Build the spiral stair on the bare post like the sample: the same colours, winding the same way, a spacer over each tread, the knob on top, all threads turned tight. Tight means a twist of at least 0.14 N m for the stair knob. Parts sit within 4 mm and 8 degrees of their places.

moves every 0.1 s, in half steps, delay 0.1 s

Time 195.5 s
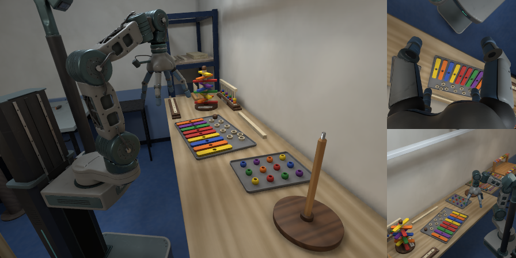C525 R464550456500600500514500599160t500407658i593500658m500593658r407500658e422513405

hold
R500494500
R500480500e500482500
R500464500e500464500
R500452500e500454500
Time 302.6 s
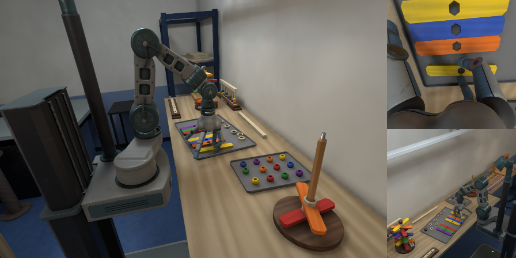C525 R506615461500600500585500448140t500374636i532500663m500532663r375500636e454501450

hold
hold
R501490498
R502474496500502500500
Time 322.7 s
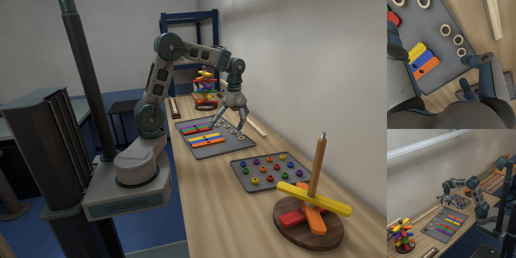C525 R537597480500600500543500410148t500374636i541500657m500541657r375500636e473506455

R491514598501488498500
R493524581501490498500
R497540554503492499500
R501546527
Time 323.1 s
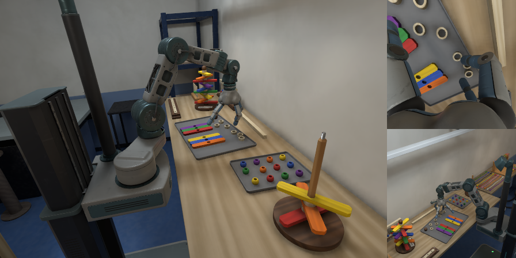C525 R535601499500600499550499414148t500374636i541500657m500541657r375500636e476510464

R501538507
R500522500
R499508497500500500500
hold
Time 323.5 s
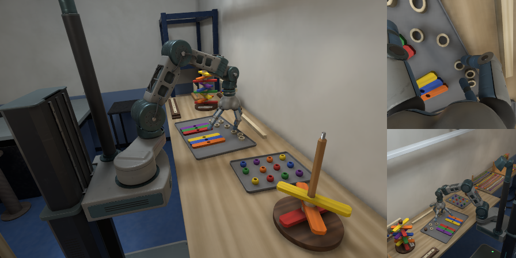C525 R535608501500600500551500414148t500374636i541500657m500541657r375500636e479513467

R500500500
hold
R500500500
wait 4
R501510498
R499518497
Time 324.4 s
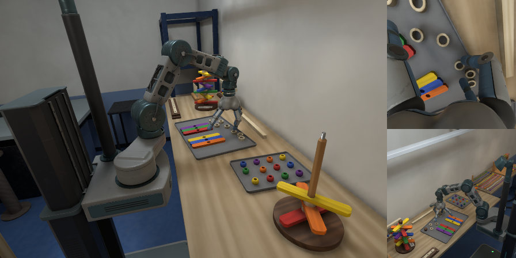C525 R535608501500600500551500414148t500374636i541500657m500541657r375500636e479513467

R499526497
R498526499
R500524500
R500518500
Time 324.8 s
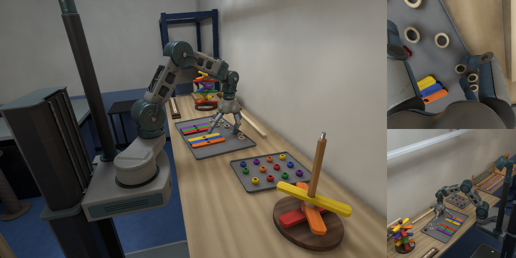C525 R535613501500600500551500414148t500374636i541500657m500541657r375500636e480514468

R500510500
hold
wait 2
Ri497500501m500497501
hold
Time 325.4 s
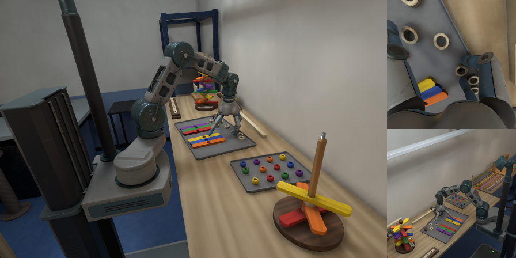C525 R535615501500600500551500414148t500374636i541500657m500541657r375500636e481515468

Ri497500501m500497501
Ri497500501m500497501
Ri497500501m500497501
Ri497500501m500497501
Ri497500501m500497501
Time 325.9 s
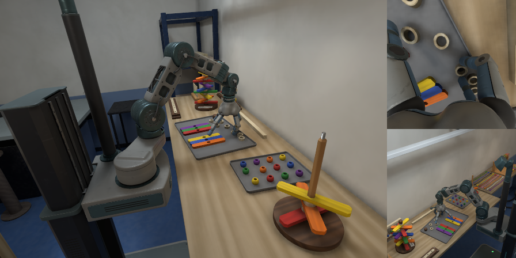C525 R535615501500600500551500414143t500374636i536500659m500536659r375500636e481515468

Ri497500501m500497501
Ri497500501m500497501
Ri497500501m500497501
Ri497500501m500497501
Ri497500501m500497501
hold
R501492498i497500500m500497500
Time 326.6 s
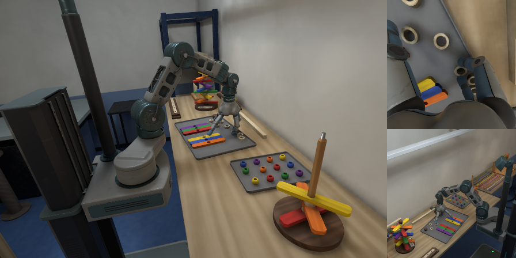C525 R535615501500600500551500414140t500374636i533500662m500532661r375500636e481515468

R500476496i497500500m500497500
R503458479
R508446455i497500500m500497500
R516442430e480478462
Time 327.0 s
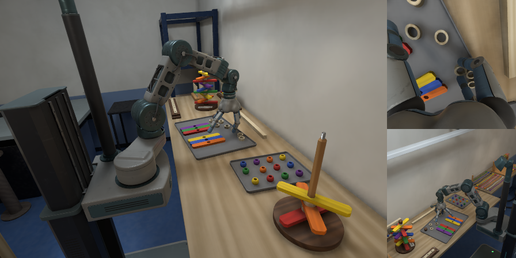C525 R535609498500600500551500414139t500374636i532500662m500532662r374500636e479513466

R518442416
R517444408
R519444405
R519444403
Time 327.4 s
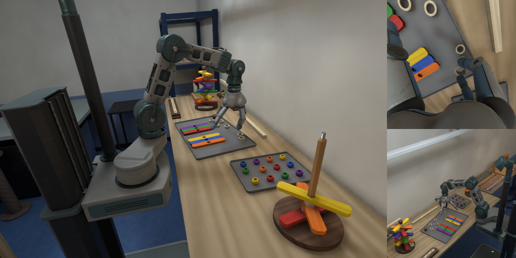C525 R538597481500600500551500414139t500374636i532500663m500532662r374500636e475508458

R519444405
R519444405
R519444405
R519444405
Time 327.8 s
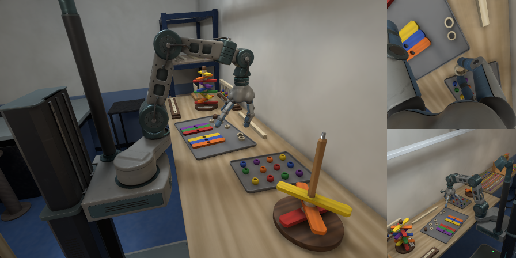C525 R542585461500600500551500414139t500374636i532500663m500532662r374500636e473504449

R519444405
R519446405
R519446405
R519444405
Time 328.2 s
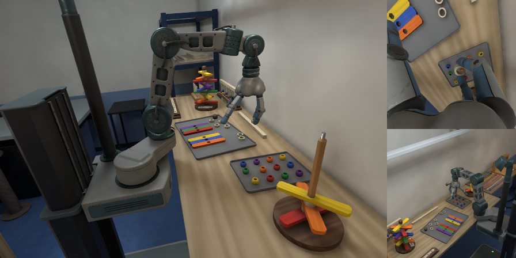C525 R546574441500600500551500414139t500374636i532500663m500532662r374500636e473502442

R519444405
R519448409
R517454417e531506477
R516458428e528502469
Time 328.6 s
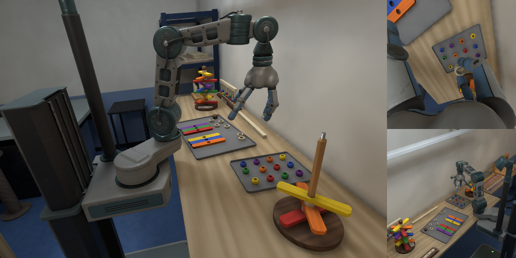C525 R550562421500600500551500414139t500374636i532500663m500532662r374500636e478502436

R513464440e519492445
R511468443e513490440
R510472443e514496451
R507472448e522500464
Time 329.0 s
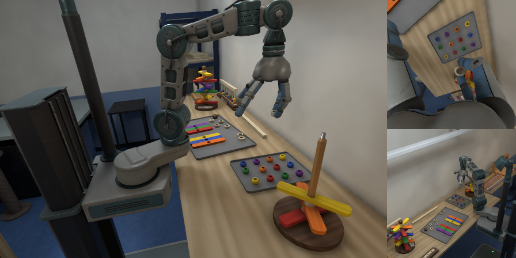C525 R552555408500600500551500414139t500374636i532500663m500532662r374500636e483501426

R515464432
R520460407
R521462395
R518468396
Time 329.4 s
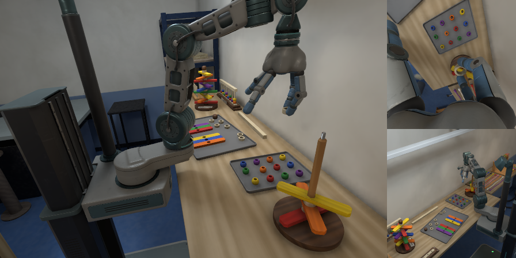C525 R555547392500600500551500414139t500374636i532500663m500532662r374500636e489502417

R519476394
R521482390
R522492389
R522500393
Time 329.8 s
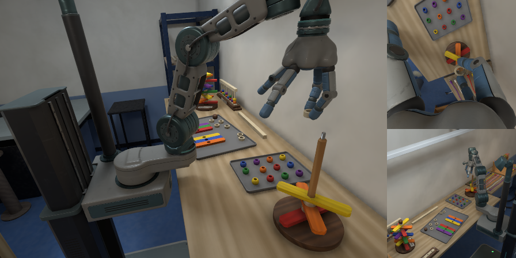C525 R559542370500600500551500414139t500374636i532500663m500532662r374500636e499505403

R519504403
R516508419
R510508445
R506504468
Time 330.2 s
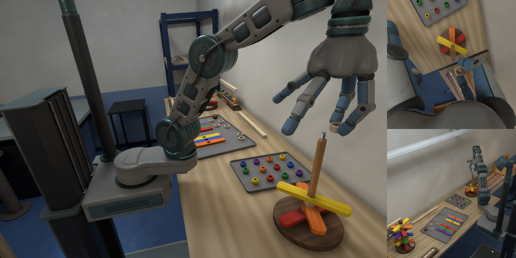C525 R563543351500600500551500414139t500374636i532500663m500532662r374500636e508510387

hold
R500500496
hold
hold
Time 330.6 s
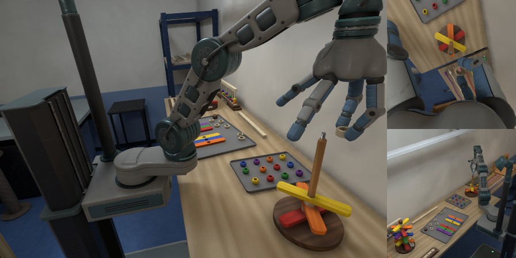C525 R564543348500600500551500414139t500374636i532500663m500532662r374500636e510511383

hold
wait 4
R496502514
R491506529
R484506543
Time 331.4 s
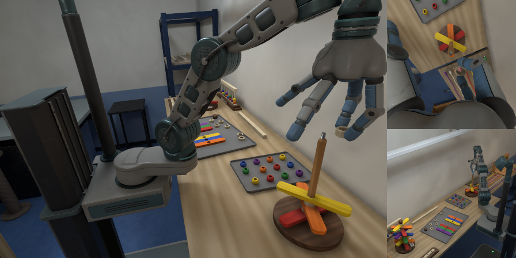C525 R563544349500600500551500414139t500374636i532500663m500532662r374500636e509511384

R482508547
R486518533
R491528518
R497528505
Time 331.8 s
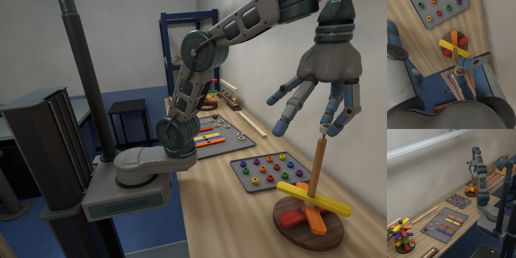C525 R560546358500600500551500414139t500374636i532500663m500532662r374500636e503507393

R499524502
R500520500
R500516500
R500510500
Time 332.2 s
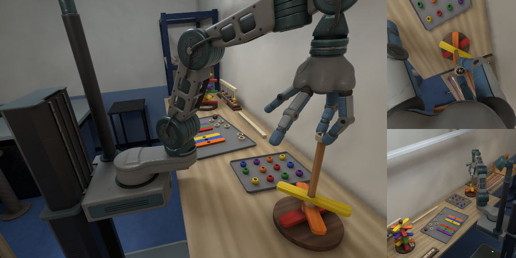C525 R560551358500600500551500414139t500374636i532500663m500532662r374500636e501506396

hold
hold
hold
R500516500
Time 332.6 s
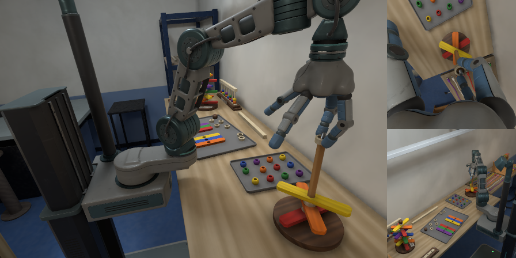C525 R560553358500600500551500414139t500374636i532500663m500532662r374500636e501506396

R500536500
R500560500
R500574500
R498572499499500497500
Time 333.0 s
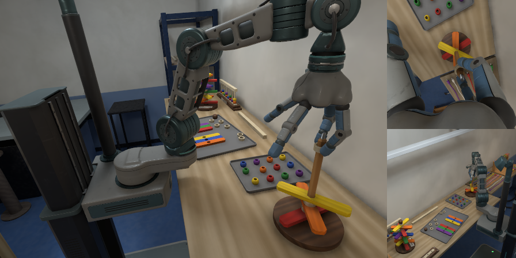C525 R560560358500600500551500414139t500374636i532500663m500532662r374500636e500506397

R497560501498500495500
R497540501497500488500
R497526501494500480500
R495520502493500472500
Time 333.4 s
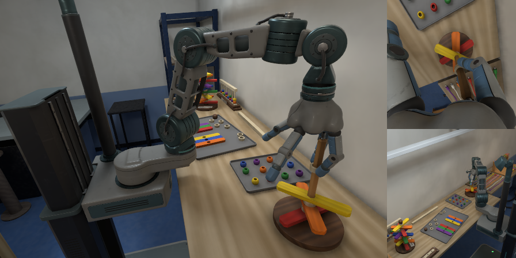C525 R560573358504600499551497414139t500374636i532500663m500532662r374500636e498505400

R494520504493500472500
R495520502493500472500
R497522501494500475500
R497528501496500480500
